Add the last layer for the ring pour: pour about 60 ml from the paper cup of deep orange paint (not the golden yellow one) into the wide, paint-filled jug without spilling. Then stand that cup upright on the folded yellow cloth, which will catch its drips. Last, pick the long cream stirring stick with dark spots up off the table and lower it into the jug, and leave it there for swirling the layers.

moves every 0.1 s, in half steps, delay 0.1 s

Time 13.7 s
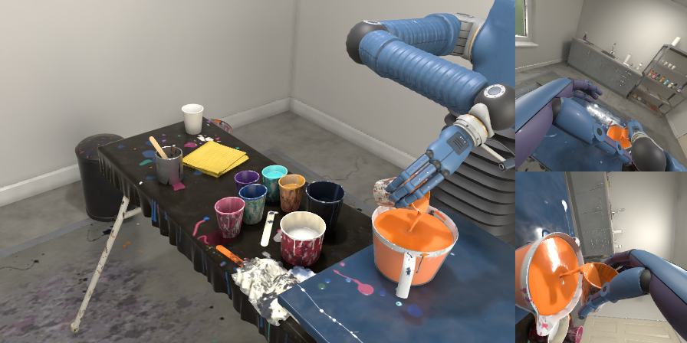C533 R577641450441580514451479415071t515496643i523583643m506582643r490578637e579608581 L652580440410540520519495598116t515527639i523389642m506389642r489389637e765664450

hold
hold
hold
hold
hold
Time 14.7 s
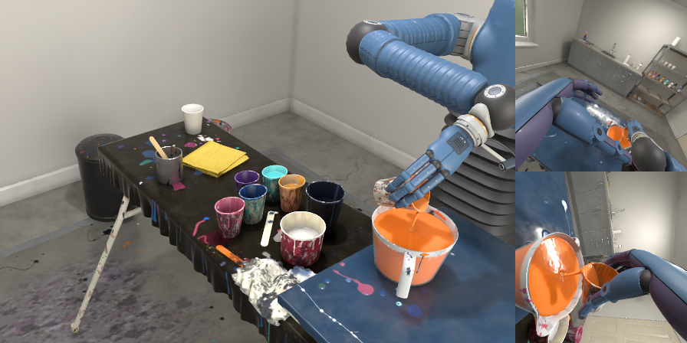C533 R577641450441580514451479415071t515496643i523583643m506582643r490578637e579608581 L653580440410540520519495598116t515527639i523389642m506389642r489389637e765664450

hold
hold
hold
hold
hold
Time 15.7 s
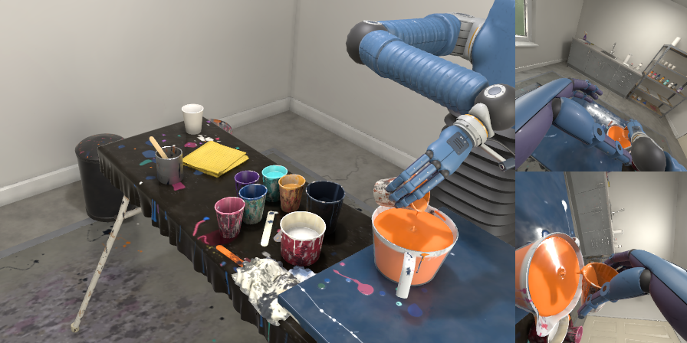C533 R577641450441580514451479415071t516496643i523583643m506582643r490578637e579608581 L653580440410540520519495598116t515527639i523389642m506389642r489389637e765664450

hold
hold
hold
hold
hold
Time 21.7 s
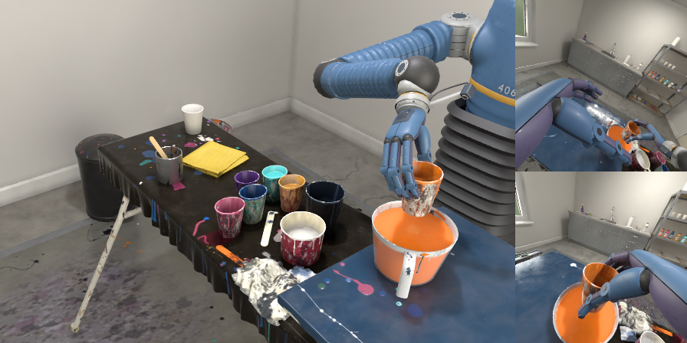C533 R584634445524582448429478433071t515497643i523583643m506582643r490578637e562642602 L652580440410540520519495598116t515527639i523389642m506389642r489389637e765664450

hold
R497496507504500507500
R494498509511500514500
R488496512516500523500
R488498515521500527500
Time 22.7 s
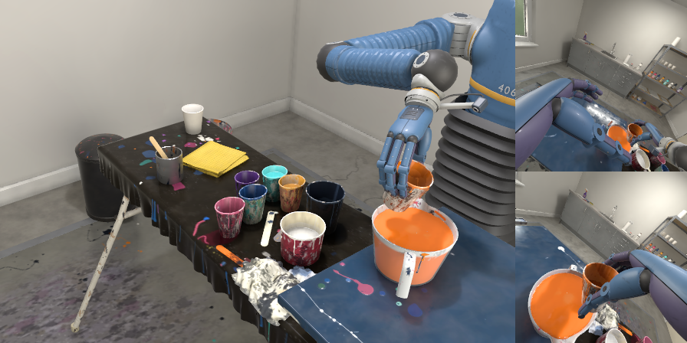C533 R578637450493596472437475426071t515497643i523583643m506582643r490578637e565624597 L652580440410540520519495598116t515527639i523389642m506389642r489389637e765664450

R501502502523500530500
R506504501524500532500
R506504501524500532500
R506506499525500529500
R506506499525500529500
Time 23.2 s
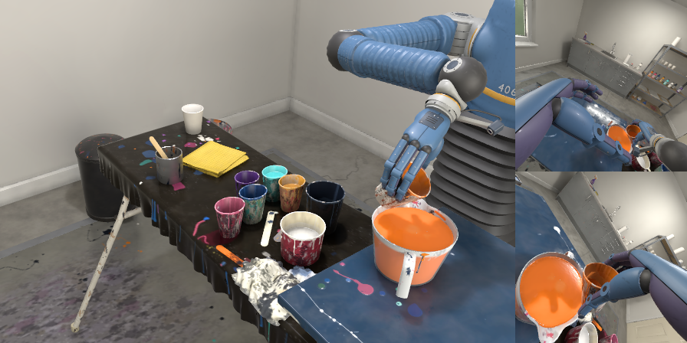C533 R577639450469595491444474421071t515497643i523583643m506582643r490578637e570616591 L652580440410540520519495598116t515527639i523389642m506389642r489389637e766664450

R510506496524500532500
R508508498524500532500
R508510498523500530500e541488456
R508510498522500529500e540490459
R506510499520500525500e536498464
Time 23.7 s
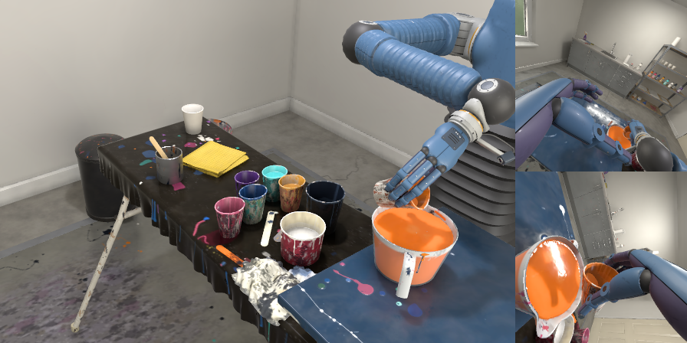C533 R577641450442581513451478416071t515497643i523583643m506582643r490578637e580607581 L653580440410540520519495598116t515527639i523389642m506389642r489389637e765664450

R506504499516500518500t499504500i500495499e532494471
R503500501509500511500
R502496503
hold
hold
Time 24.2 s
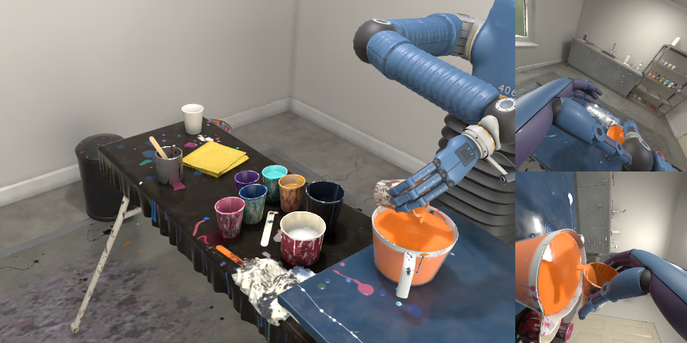C533 R578643450433572520453481414072t515496642i523583642m506582643r490578637e583605578 L653580440410540520519495598116t515527639i523389642m506389642r489389637e765664450

hold
hold
hold
R500494504499500498500
R499492506493500493500
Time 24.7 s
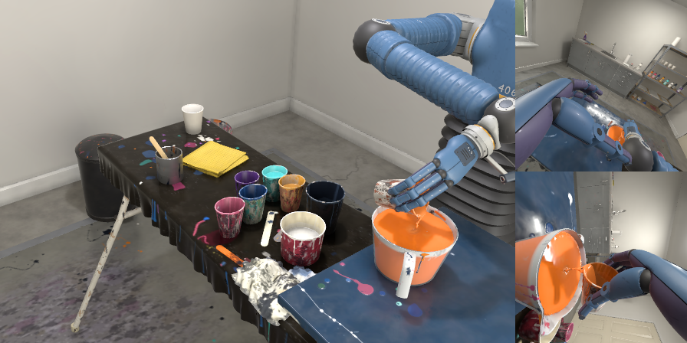C533 R578643450433572520453481414072t515496642i523583642m506582643r490578637e583606578 L653580440410540520519495598116t515527639i523389642m506389642r489389637e765664450

R497488507489500486500
R495484508482500478500
R495482508476500472500e475530517
R492480510475500471500
R494482509477500470500
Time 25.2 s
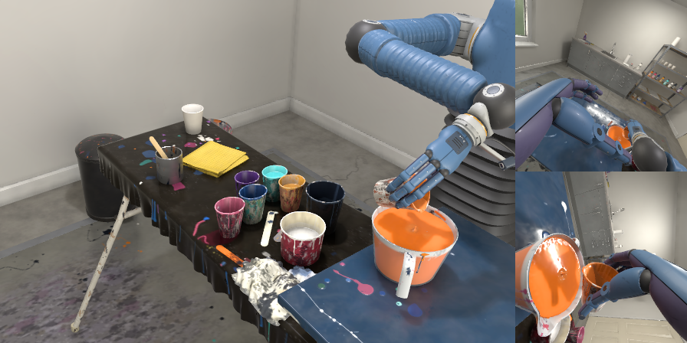C533 R578641450447584509450477417072t515496642i523583642m506582643r490578637e576610584 L652580440410540520519495598116t515527639i523389642m506389642r489389637e765664450

R492482510477500470500
R494484509474500469500t501505502
R495486508474500469500
R494486506474500469500
R497486507475500471500
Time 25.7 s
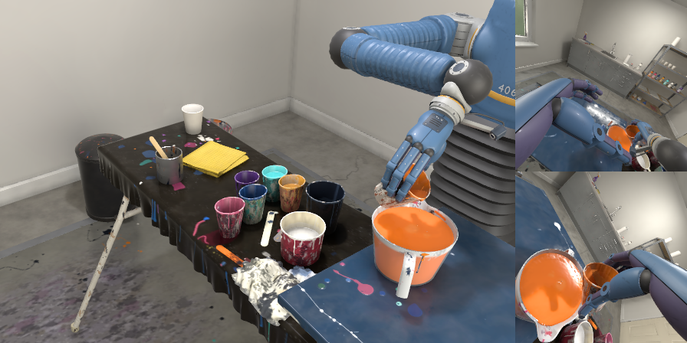C533 R577638450472595489443474422070t515497643i523583642m506582643r490578637e568617593 L652580440410540520519495598116t515527639i523389642m506389642r489389637e765664450

R496488505477500470500e484552519
R501490502476500468500
R504492500474500469500
R508490498475500471500
R510490496475500471500
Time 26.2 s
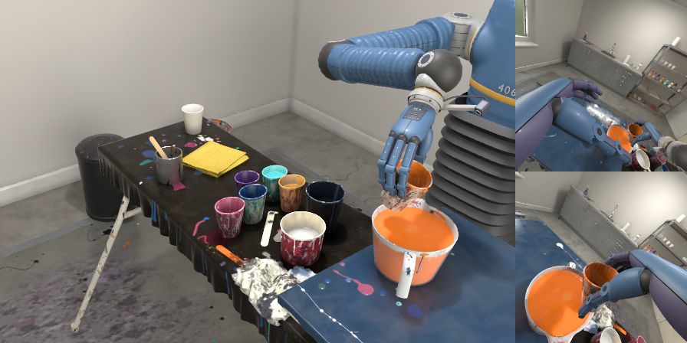C533 R579636449499595468436475428070t515497643i523583642m506582643r490578637e563629599 L652580440410540520520495598116t515527639i523389642m506389642r489389637e765664450

R513492494474500469500
R514494492477500470500
R512494493480500475500
R511492495484500482500
R507494500491500489500
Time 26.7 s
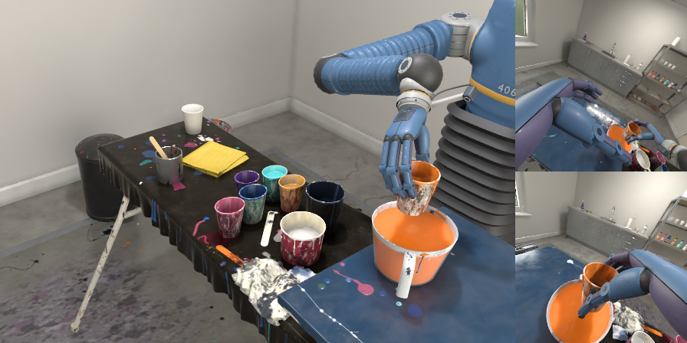C533 R583635446522584450430478433070t515497643i523583642m506582643r490578637e562640602 L652580440410540520519495598116t515527639i523389642m506389642r489389637e766664450

hold
R499496503
hold
hold
hold
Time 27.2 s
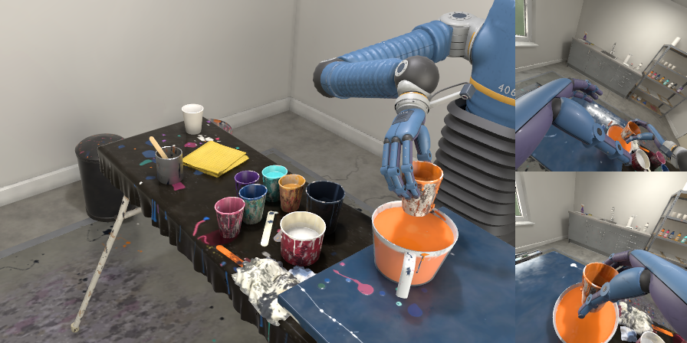C533 R584634445524582448429478433071t515497643i523583642m506582643r490578637e562641602 L653580440410540520519495598116t515527639i523389642m506389642r489389637e766664450

hold
hold
hold
hold
hold
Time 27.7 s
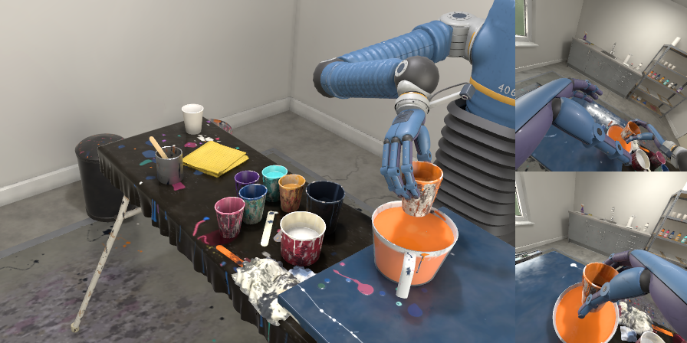C533 R584634445524582448429478433071t515497643i523583642m506582643r490578637e562641602 L652580440410540520519495598116t515527639i523389642m506389642r489389637e766664450

hold
hold
hold
R487496524
R468496548
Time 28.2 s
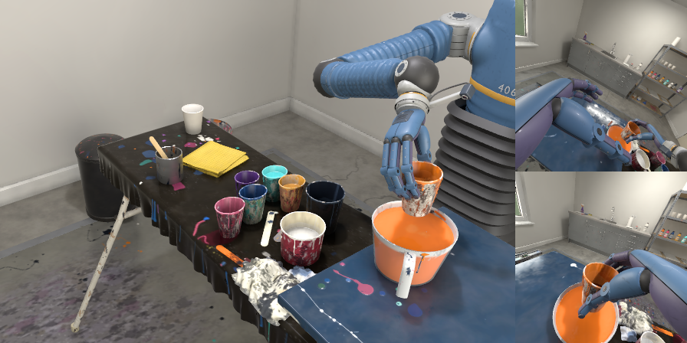C533 R583634445524582448429478433071t515497643i523583642m506582643r490578637e562641603 L653580440410540520519495598116t515527639i523389642m506389642r489389637e765664450

R448496572e470520558
R440496586e467522572
R433500593500502500500e466522582
R431500594500504500500
R434508595500506500500
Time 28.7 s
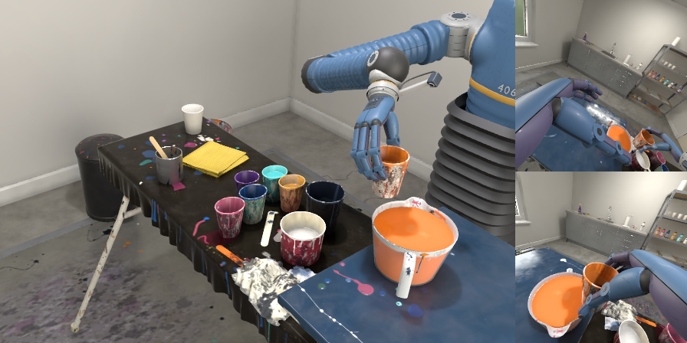C533 R569635465523582447428478434071t515497643i523583642m506582643r490578637e552646624 L652580440410540520519495598116t515527639i523389642m506389642r489389637e766664450

R434510595500508500500
R434512595500510500500
R434516595502512499500
R434518595502514499500
R433516593500514500500
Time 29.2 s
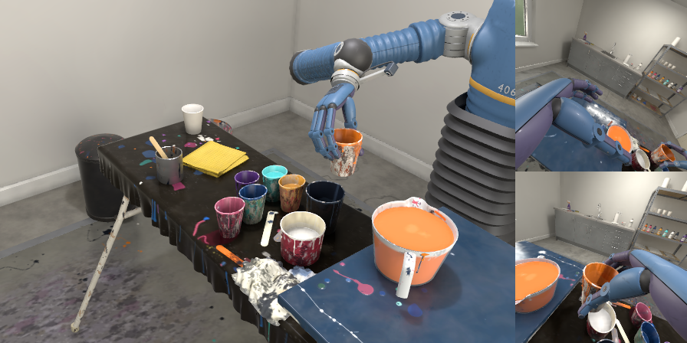C533 R551639489519582446422478441071t515497643i523583642m506582643r490578637e546649649 L652580440410540520520495598116t515527639i523389642m506389642r489389637e766664450

R433518593500514500500
R435518594500512500500
R435518594500512500500
R434518595500514500500
R434518595500514500500
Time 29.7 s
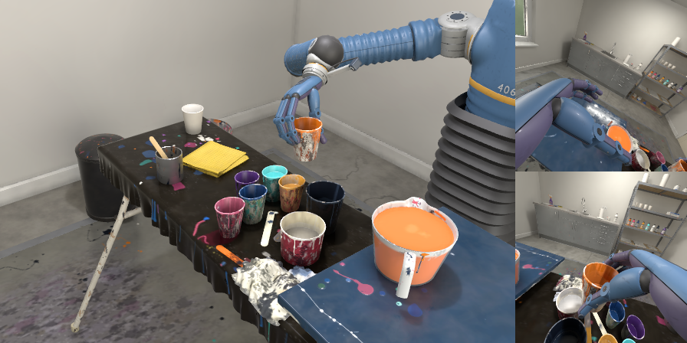C533 R533645513512582443416478451071t515497643i523583642m506582643r490578637e545652673 L652580440410540520520495598116t515527639i523389642m506389642r489389637e766665450

R434518595502512499500
R434520592502512499500
R434518592500510500500
R434522592501508502500
R433522593501508502500
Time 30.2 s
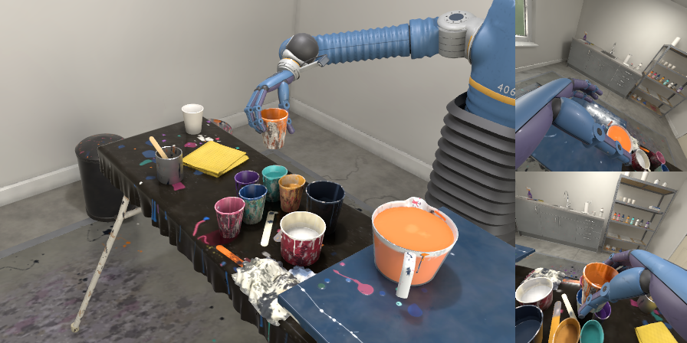C533 R515651537506582443411478460071t515497643i523583642m506582643r490578637e547652696 L652580440410540520520495598116t515527639i523389642m506389642r489389637e766665451

R434526592500508500500
R434526592
R434526592500502500500
R434526592500502500500
R436528591
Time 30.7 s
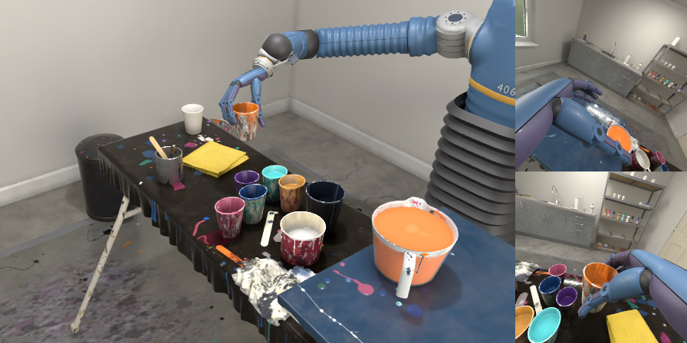C533 R497658560503582443409478464071t515497643i523583642m506582643r490578637e553651716 L652580441410540520520495598116t515527639i523389642m506389642r489389637e766665451

R437530588
R439536584
R443546579
R456560562
R470570542
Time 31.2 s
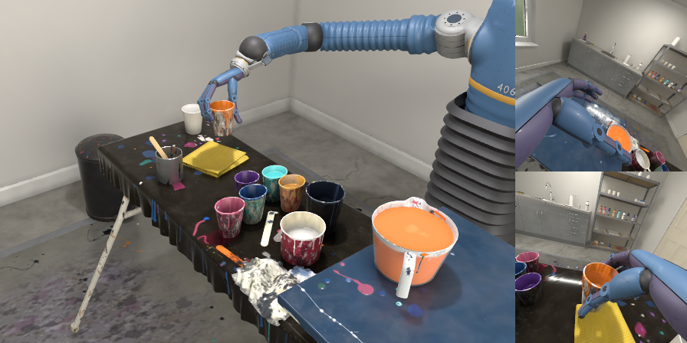C533 R481669582503582443409478464071t515497643i523583642m506582643r490578637e559650729 L652580441410540520520495598116t515527639i523389642m506389642r489389637e766665451

R482568525
R491554515
R498528508
R502506503
hold
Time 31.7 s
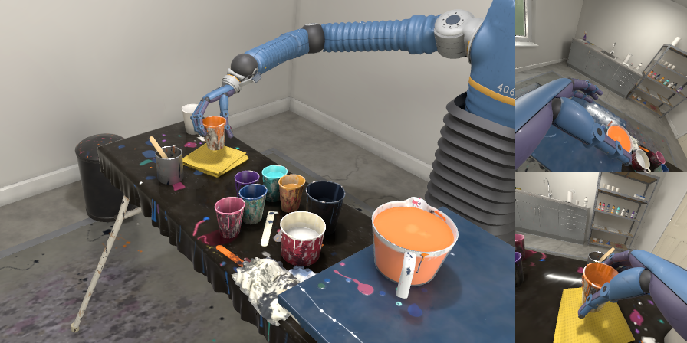C533 R477683587503582443409478464070t515497643i523583642m506582643r490578637e560652732 L652580441410540520520495598116t515527639i523389642m506389642r489389637e766665450

hold
R502496499
hold
hold
R503494498
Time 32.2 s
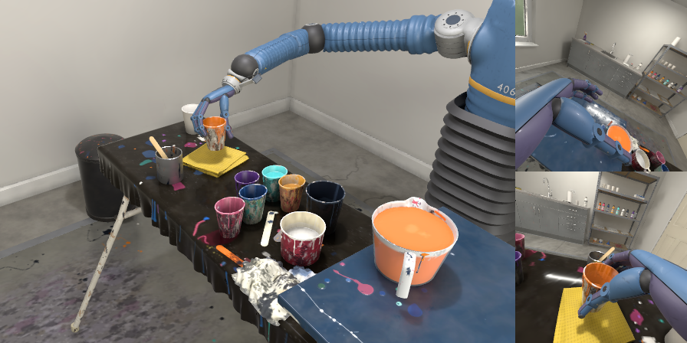C533 R477683587503582443409478464071t515497643i523583642m506582643r490578637e560652731 L652580441410540520519495598116t515527639i523389642m506389642r489389637e766665451

R502494496
hold
hold
hold
hold
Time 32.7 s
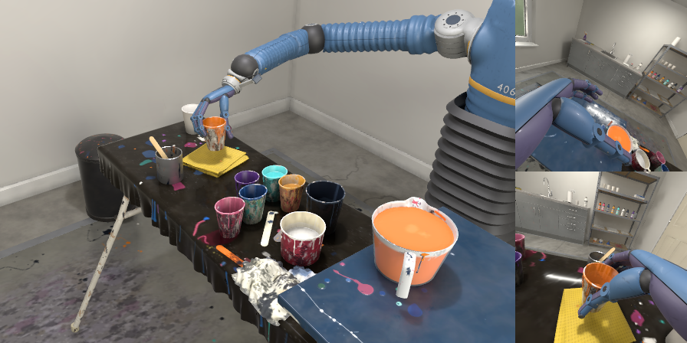C533 R477683586503582443409478464071t515497643i523583642m506582643r490578637e560653731 L652580441410540520519495598116t515527639i523389642m506389642r489389637e766665451

hold
R503512501
R503526501
R503530501
R501522502
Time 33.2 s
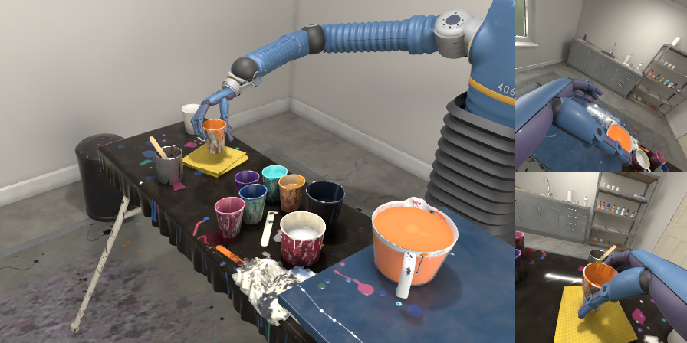C533 R477687586503582443409478464071t515497643i523583642m506582643r490578637e561654731 L652580441410540520519495598116t515527639i523389642m506389642r489389637e766665450

R503518501
R503516501t500503500i500496500m500498500
R502508499t500501500i500499500m500499500
Rt500499501i500501500m500501500
Rt500499503r500501500
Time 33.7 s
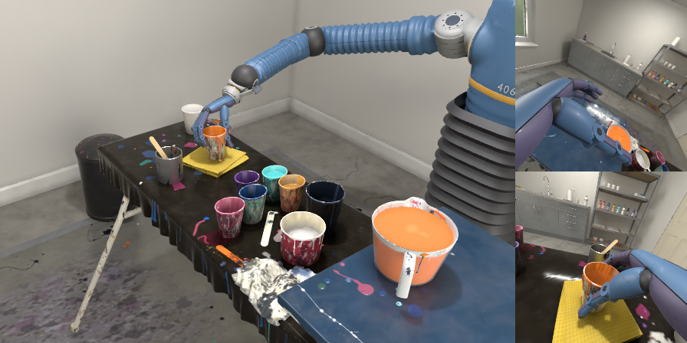C533 R477691586503582443409478464072t515496643i524583642m506582643r490578637e561655731 L652580441410540520519495598116t515527639i523389642m506389642r489389637e766665451

Rt500504502i500501500m500502500r500502500
Rt500500498i500502500
Rt500491497i500507500m500507500r500508500
Rt501492499i499512500m500513500r500514500
Rt500486498i499512500m500513499r500518500
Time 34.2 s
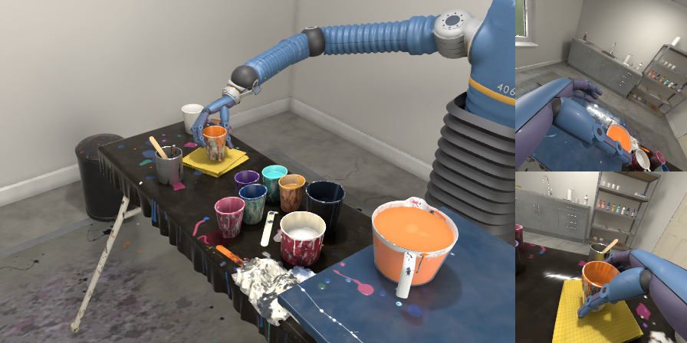C533 R477692586503582443409478464081t515493643i524588642m506588643r490584637e561655731 L652580441410540520519495598116t515527639i523389642m506389642r489389637e766665450

Rt500489498
Rt499491498
Rt499497499m500501500
Rt500501499
Rt500503500
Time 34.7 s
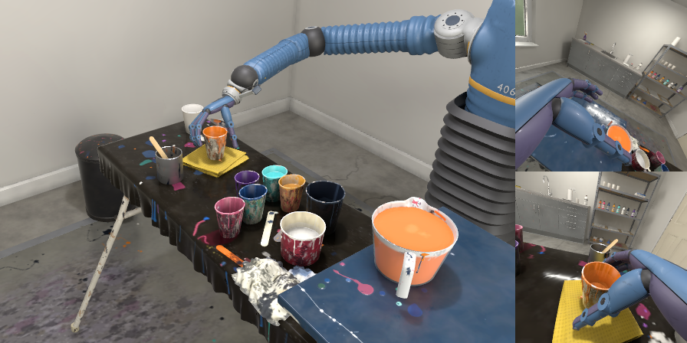C533 R477692586503582443409478464103t515480641i523598642m506598642r490599637e561655731 L652580441410540520519495598116t515527639i523389642m506389642r489389637e766665451

Rt500503500
Rt500502500
hold
hold
hold
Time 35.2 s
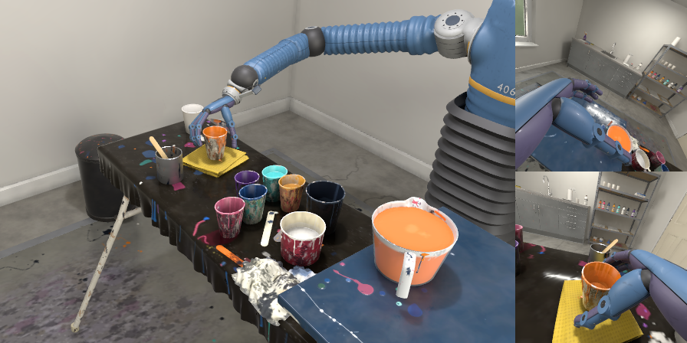C533 R477692586503582443409478464099t515484641i523598642m506599642r490599637e561655731 L652580441410540520519495598116t515527639i523389642m506389642r489389637e766665451

hold
R502496503
hold
hold
hold
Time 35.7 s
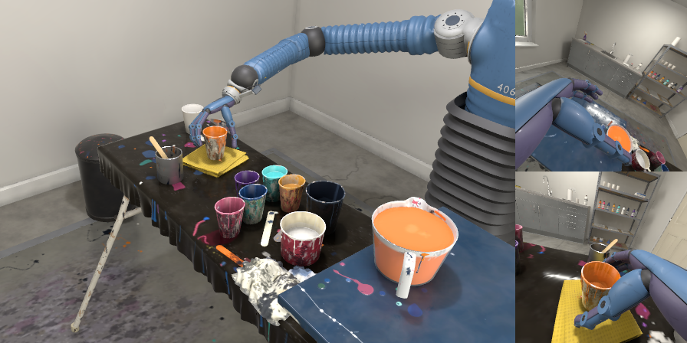C533 R477692587503582443409478464099t515484641i523598642m506599642r490599637e561655731 L652580441410540520519495598116t515527639i523389642m506389642r489389637e766665451

R500474507
R495450515
R489424523
R486414530
R481402538
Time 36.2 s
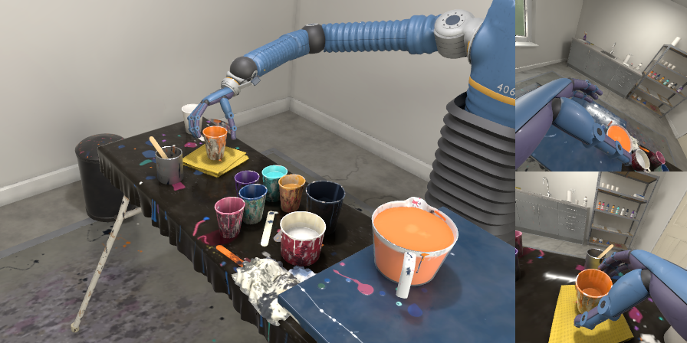C533 R475681590503582443409478464099t515484641i523598642m506599642r490599637e561650733 L652580441410540520519495598116t515527639i523389642m506389642r489389637e766665450

R480402540
R483412534
R488434526
R495464515
R499484506
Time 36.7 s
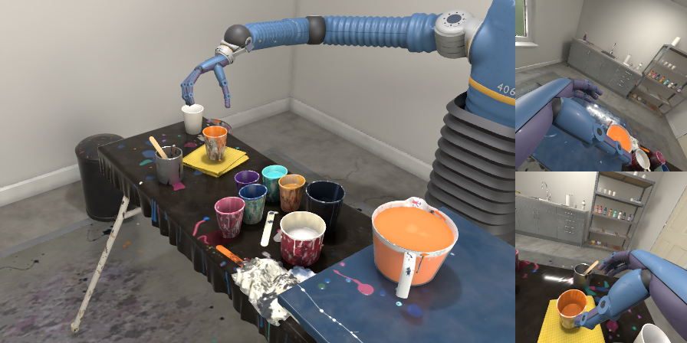C533 R471661598503582443409478464099t515484641i523598642m506599642r490599637e561645736 L652580441410540520519495598116t515527639i523389642m506389642r489389637e766665451

Re498498497
hold
hold
hold
hold
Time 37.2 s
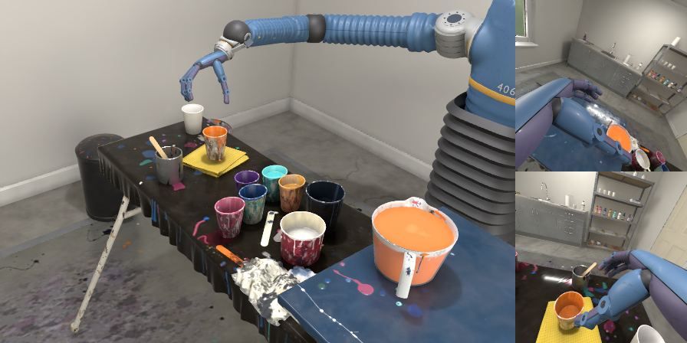C533 R471660598503582443409478464099t515484641i523598642m506599642r490599637e561644736 L652580441410540520520495598116t515527639i523389642m506389642r489389637e766665451

hold
hold
hold
Ri500501500m500499500
Rt500497499i498504500m499485498r499491500
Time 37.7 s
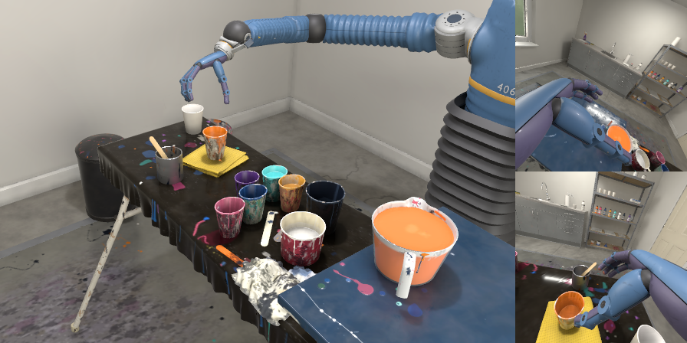C533 R471660598503582443409478464099t515484641i523598642m506599642r490599637e561644736 L652580441410540520519495598116t515527639i523389642m506389642r489389637e766665451

Rt500493499i495509500m499455480r499462490
Rt500492499i493511500m500442454r500440464
Rt500492498m501456451r502446439
Ri497504500m501482466
R502496499m501495482
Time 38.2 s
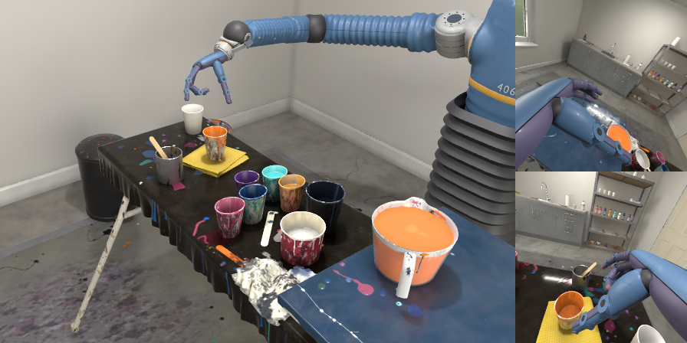C533 R471660598503582443409478464084t515475640i516610642m505539600r490538601e561644736 L652580441410540520519495598116t515527639i523389642m506389642r489389637e766665451

Rm501499490r501499492
Rr501500495
R506494487t500504502i500496500m500500498
R515492463t500506502i500497500r500500498
R521488435t500509503i500494501m500500498r500501497
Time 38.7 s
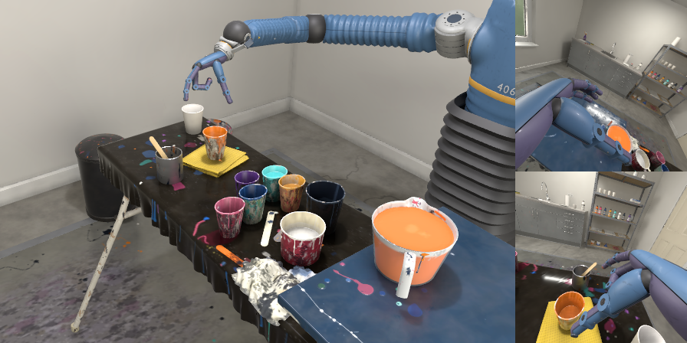C533 R471660596503582443409478464081t515475640i515609643m507534580r492531571e560645734 L652580441410540520519495598116t515527639i523389642m506389642r489389637e766665451

R527484413t500502501i500499500m500499500r500500499
R530480400t500503500i500497499m500500501
R532480396t500505500i500495499m500500501r500500501
R531482397t500507502i500491500
R529484395501498502500t500508501i500490500e469510411
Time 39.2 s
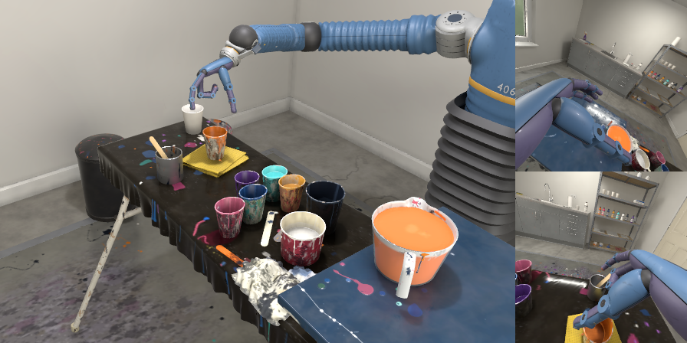C533 R478657573503582443409478464069t515484642i515602642m506534580r492531570e553649716 L652580441410540520520495598116t515527639i523389642m506389642r489389637e766665450

R529490395506494501500t500510500i500489500
R531494394509490504500t500507499i500489500
R531500394510488505500t500504499i500489500
R529506395513484506500t500505500i500489500
R529510395518480506500t500503498i500490500
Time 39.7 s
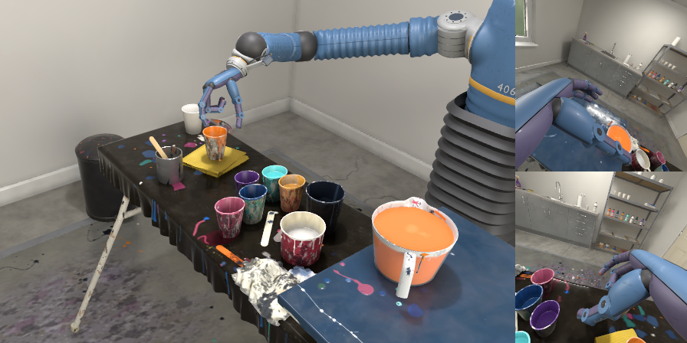C533 R485657545505586449413479456053t515491645i515584642m507534580r492532570e546650691 L652580440410540520519495598116t515527639i523389642m506389642r489389637e766665451

R529514395520478506500t500507499i500490500
R527518399521476508500t500506501i500489500
R527522406524474509500t500509501i500489500
R524524413524474509500t500511501i500489500
R523524418524474509500t500512501i500495500
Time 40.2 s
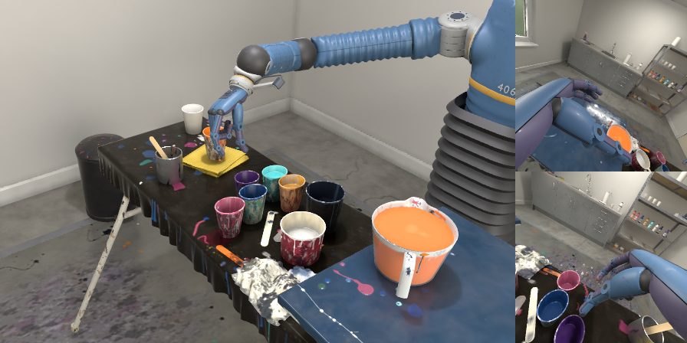C533 R493663519509595469426485434033t515503643i515567642m506535580r492532570e544646663 L652580440410540520519495598116t515527639i523389642m506389642r489389637e766665451

R522526421524472509500t499512501i500495500
R522524421524472509500t499512501i500495500
R523528423524474509500t499512500i500495500
R525526422524474509500t499512500i500494500
R522524428521476508500t499511500i500494500
